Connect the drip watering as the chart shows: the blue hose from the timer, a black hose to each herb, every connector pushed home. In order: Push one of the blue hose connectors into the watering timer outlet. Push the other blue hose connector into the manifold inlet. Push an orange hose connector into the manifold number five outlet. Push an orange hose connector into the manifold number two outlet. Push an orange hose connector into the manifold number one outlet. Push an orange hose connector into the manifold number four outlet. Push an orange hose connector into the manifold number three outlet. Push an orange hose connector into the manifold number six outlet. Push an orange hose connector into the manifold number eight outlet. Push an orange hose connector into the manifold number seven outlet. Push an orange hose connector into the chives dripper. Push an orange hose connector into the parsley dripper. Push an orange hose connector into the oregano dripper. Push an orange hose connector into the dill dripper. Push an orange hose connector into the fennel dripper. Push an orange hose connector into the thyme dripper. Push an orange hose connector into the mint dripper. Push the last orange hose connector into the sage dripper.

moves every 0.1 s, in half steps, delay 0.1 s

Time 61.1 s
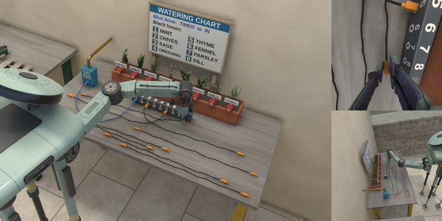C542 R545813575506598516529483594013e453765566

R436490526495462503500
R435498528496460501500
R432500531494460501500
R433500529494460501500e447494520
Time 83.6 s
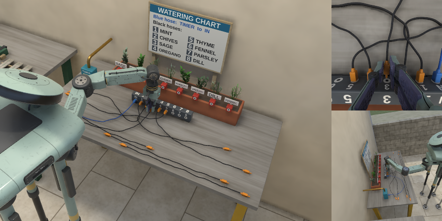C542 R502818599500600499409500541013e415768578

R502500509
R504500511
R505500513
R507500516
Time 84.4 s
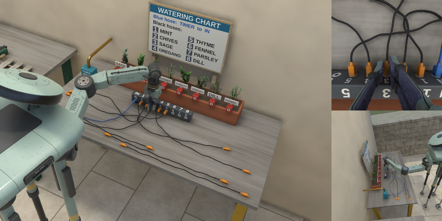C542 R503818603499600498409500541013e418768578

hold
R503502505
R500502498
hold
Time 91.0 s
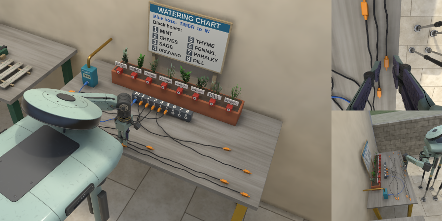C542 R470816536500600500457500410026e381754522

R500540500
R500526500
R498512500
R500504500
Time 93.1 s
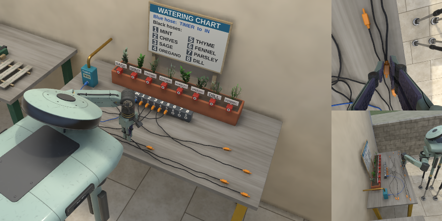C542 R476812541500600500436500423013e386755528

R558500546500538500500
R556500546500538500500
R556500546502538500500
R556500546502538498500e558508534
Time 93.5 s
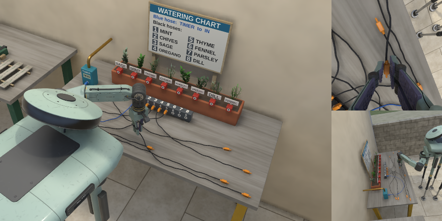C542 R489810552500600499415499447013e402758540

R556500546502536498500e555506529
R556500546500538498500e558508528
R556502546500538500500
R556500546502538500500
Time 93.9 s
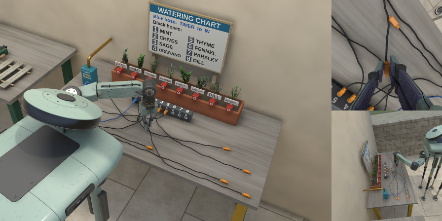C542 R500810560500600499405500469013e411759545

R556500546502538498500
R558500546502538498500
R558500548502538500500e562504515
R556500546502536500500e565504513
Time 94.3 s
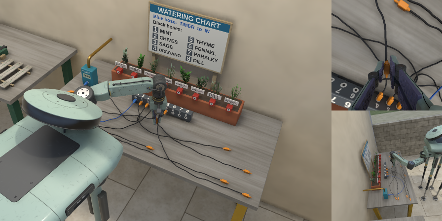C542 R512811570500600499400500497013e425763550

R556502546500536498500e563506511
R552508545500538498500
R544522544502538498500
R533534539502534498500
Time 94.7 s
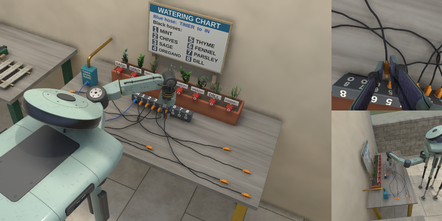C542 R523811580500600499403500524013e439764552

R520534531502524498500
R510524522502514500500
R506512511
hold
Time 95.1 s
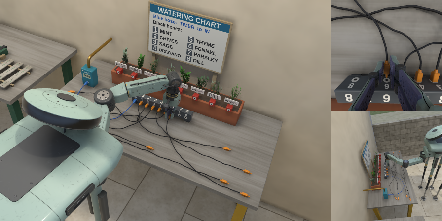C542 R529818587499600500409499542013e446769553

hold
hold
R500500502500500498500
R499500506
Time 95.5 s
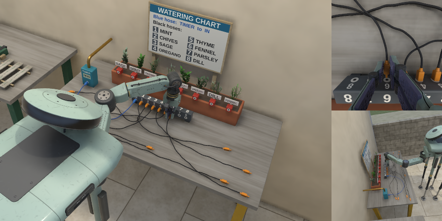C542 R529818587500600500409500542013e446769553

R502500511
R505500513
R507500516
R507500516
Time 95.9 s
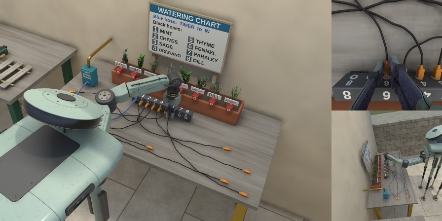C542 R530818589500600500409500542013e447769553

R509500518
R509500518
R507502518
hold
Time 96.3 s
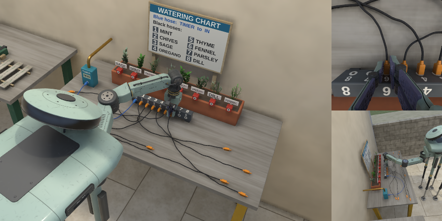C542 R531818591499600499409500542013e450769553

R501502504
R498502498e488492500
hold
hold
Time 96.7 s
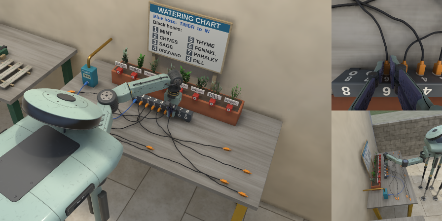C542 R530818591500600500409500542013e449769553

hold
R498500500498500500514
R498500498498500500513
hold
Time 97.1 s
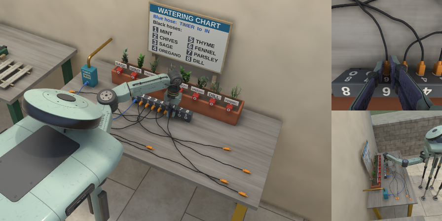C542 R530818591501600500409501542017e449768553

hold
hold
hold
R500492500
R498478498500498500500
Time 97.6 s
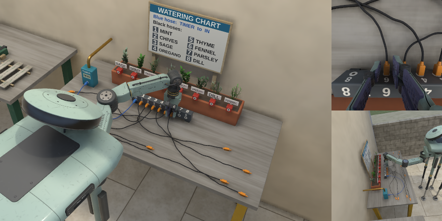C542 R530818591501600500409501542026e449768553

R489464492500490500500
R475456483500478500500
R458464477500470500500
R440480472500464500500e434482495
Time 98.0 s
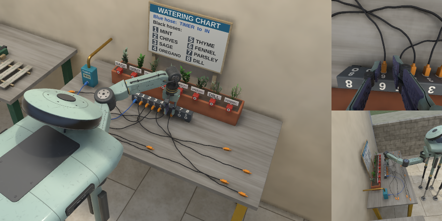C542 R527810588501600500405501532026e446766553

R429496467500462500500e420488492
R425500467500460500500e415488487
R425502467498462502500
R427502467498462502500
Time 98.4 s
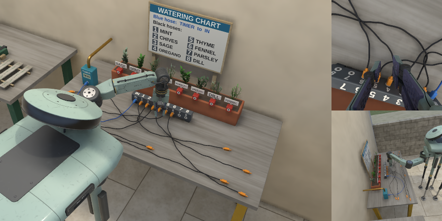C542 R512809582501600501400501505026e430763551

R425502467498460500500
R427502467498462500500e422492472
R425502467498462500500
R425502467498462502500
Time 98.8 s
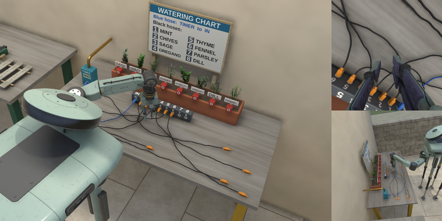C542 R497809575501600501403501477026e414762546

R427502467498462502500
R427502467498460502500
R427500467498460500500e432492454
R427500467498462500500e435490450
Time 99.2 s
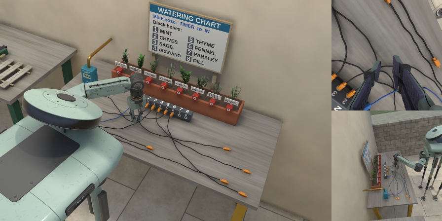C542 R481810568500600501413501451026e398761539

R427500467498464500500e439494449
R425502467498462502500e438496445
R427502467498462502500e440496441
R427500467498460500500e442496435
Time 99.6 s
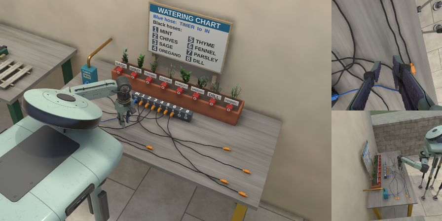C542 R466810561501600500430501429026e384759527

R429502467500462500500
R431508468500464502500
R444516474498468502500
R470520486498478500500
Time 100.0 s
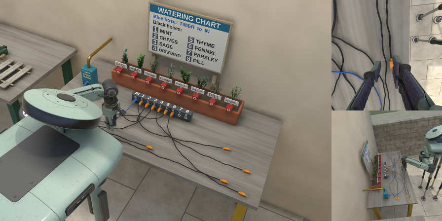C542 R450811553501600500454501411026e370760511

R489518496498488500500
hold
R498502500
hold
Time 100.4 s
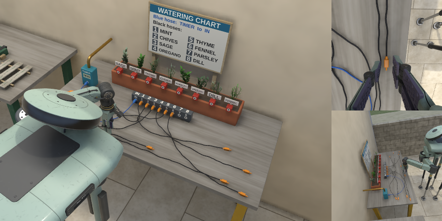C542 R448814553501600500459500409026e369761509

R500500500
R500506502
R500514502502500502500
R500528502
R500542502
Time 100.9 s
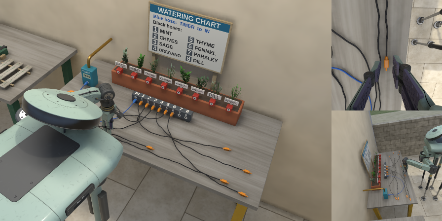C542 R448816553500600500459500409026e369761509

R500546502500502500500e497518504
R500532502e500508502
R500518500
R500508500
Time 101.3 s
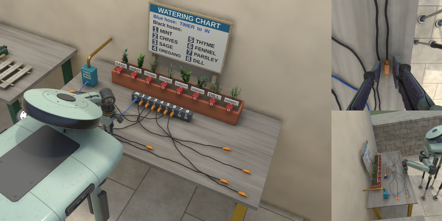C542 R448824553500600500458500409026e369764510

hold
hold
R500500500500500500474
hold
hold
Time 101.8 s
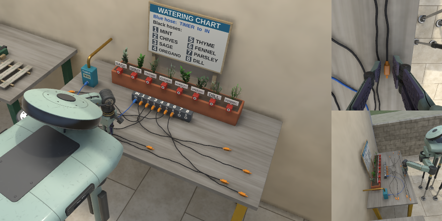C542 R448824553500600500458500409026e369765510

hold
hold
hold
hold
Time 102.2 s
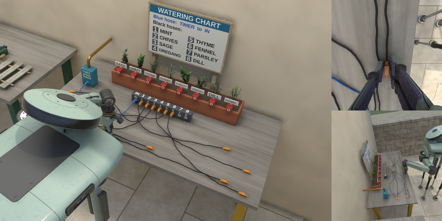C542 R448824553500600500458500409013e369765510

hold
hold
hold
R500484500500502500500
R502468500500506500500
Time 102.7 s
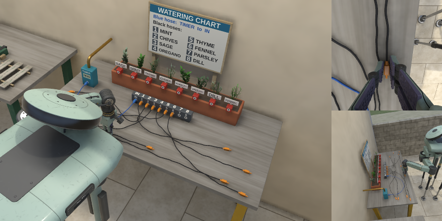C542 R448824553500600500458500409013e369765510

R514448503500518500500
R531436506500530500500
R559448512500536500500
R578472516500536500500e558480567
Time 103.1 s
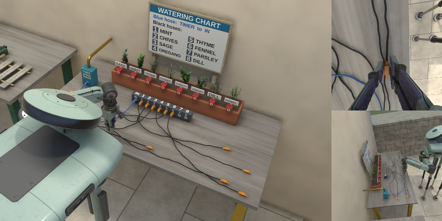C542 R452813554500600501444500417013e371761512

R592490521500538500500e569486575
R594496521500538500500e571494573
R592500519500538500500e572500568
R594500519500538498500e577504564
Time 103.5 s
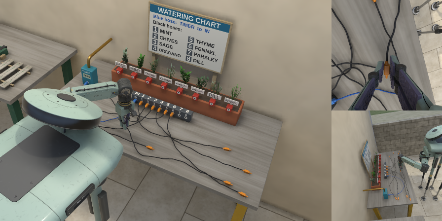C542 R471810558499600500424499435013e385759527

R592502519500538498500e576504556
R592500519500538498500
R590500518502538498500
R594500521502538498500
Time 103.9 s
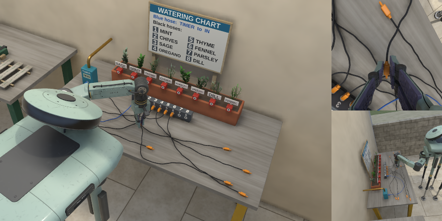C542 R491810562500600500409500459013e401759540

R594500521500538500500
R592500519500536500500
R592502519502538498500e587504526
R592502521502538498500e588502520
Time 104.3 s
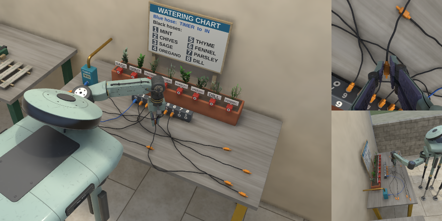C542 R513811567499600500401499489013e425761550

R592500521500538498500e589506516
R590500520500536498500e590506510
R594500521502538498500
R590504520502538498500
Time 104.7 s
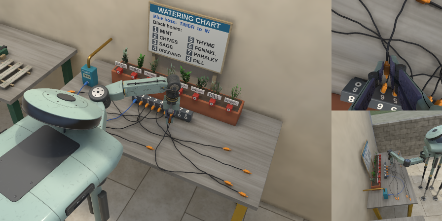C542 R530811571500600499401500513013e440762552

R578520526502536498500
R563534531502534498500
R539536528500524498500
R518528522500514498500
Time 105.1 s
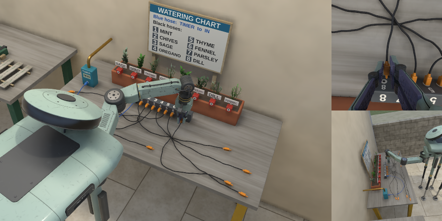C542 R545815576500600500407500538013e458766552

R505516515
hold
hold
hold
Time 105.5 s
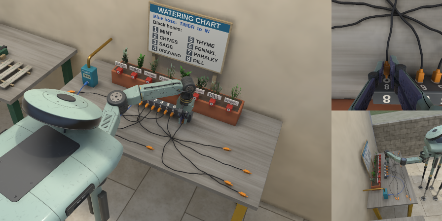C542 R547818578500600500409500541013e461768552

R500500502
R501500506502502502500
R504502511e509490496
R505500513e511492496
R507500516
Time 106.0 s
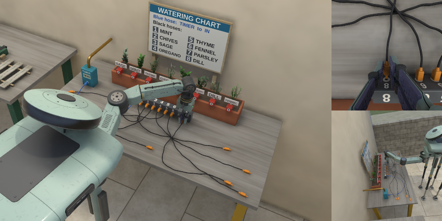C542 R547818579499600500409499542013e462768551

R507500516
R507500518
R507500518
R507502516
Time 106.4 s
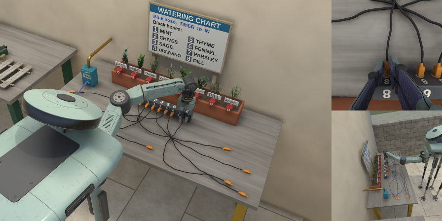C542 R548818582499600499409499542013e465768551

hold
R501502504
R498502498
hold
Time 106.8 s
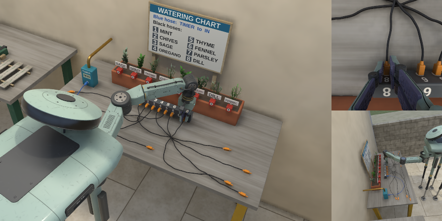C542 R549818582499600500409499542013e465768551

R498500498
hold
hold
R498500498500500500514
R498500498500500500513
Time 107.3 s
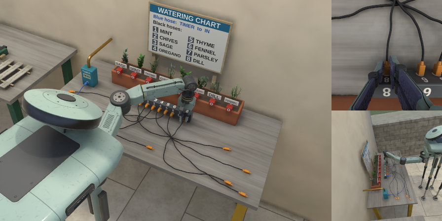C542 R548818582500600501409499542013e464768551

hold
hold
hold
hold
R500492500
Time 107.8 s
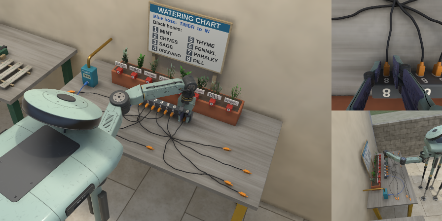C542 R548818582500600501409499542026e464768551

R498478498
R494464491500508500500
R487460483500520500500
R478466475498532500500e471482502
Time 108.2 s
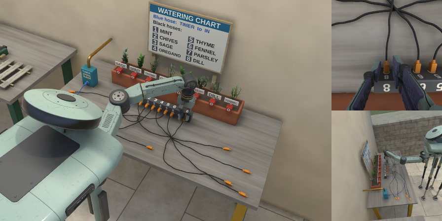C542 R547813581500600501411499546026e464766551

R466480467498538500500e456486505
R457492461500538500500e445494507
R455500458500538502500e446500505
R457500459498538502500e450502504
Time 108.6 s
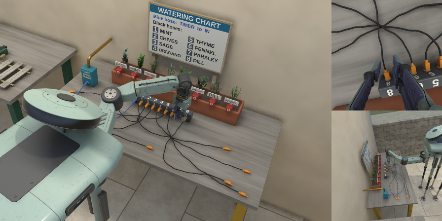C542 R540809574500600501426499567026e455763552

R457502459498538502500e451502502
R455502458498538500500
R455502458498538500500
R457500459498538502500
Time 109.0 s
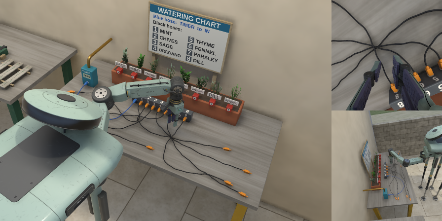C542 R531810565501600501448500585026e444764552

R456500456498540502500
R458502457498540502500
R455502458500538502500e458502496
R457500461500538500500e455488491
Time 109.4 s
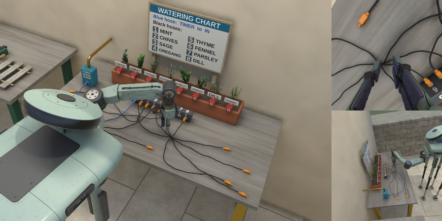C542 R521810555500600500478500597026e432766552

R457500459498538500500e452474486
R456502456498538502500e456482487
R455502458498538502500e459500490
R457502459498538502500
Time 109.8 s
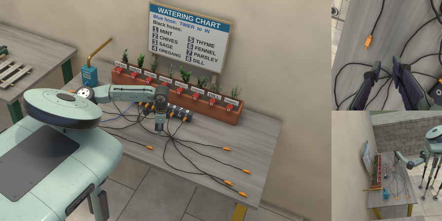C542 R512810547500600500502500600026e424763550

R455500458500538500500
R459504461500538500500
R459510461498538502500e465506489
R469516469498532502500e470492488
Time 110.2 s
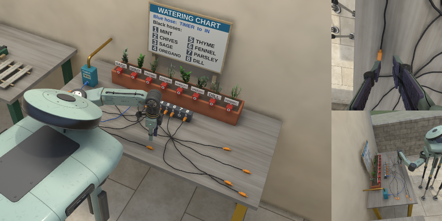C542 R503811538500600501530499595026e416766548

R483518484500522502500e480486490
R493516495500512502500e491488494
hold
hold
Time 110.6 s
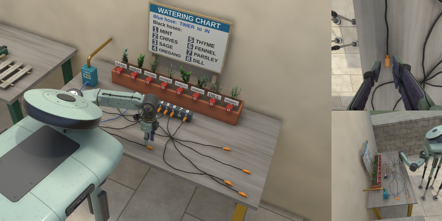C542 R500814535499600500543500590026e411764546

hold
R502510500
R502522502500498498500
R502536502
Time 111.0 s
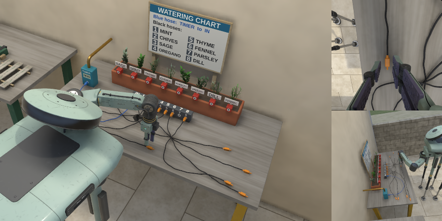C542 R500816535500600500543500590026e411765546

R500544502
R500538502
R500526500
R500512500
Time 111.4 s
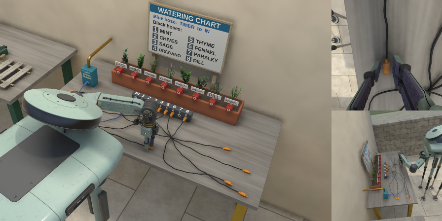C542 R500823536500600500542500591026e411769547

hold
hold
R500500500498500500474
hold
hold
